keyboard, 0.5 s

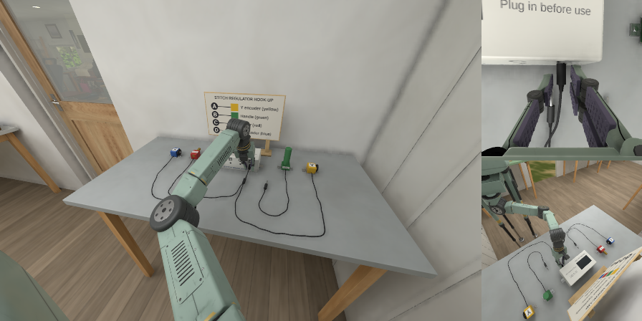R 41 458 646, 20 92 32, 97 -14 -21, 24. Base. Camera 518, 0 55 83, 100 0 0

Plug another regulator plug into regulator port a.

> a3 r18 s10 z2
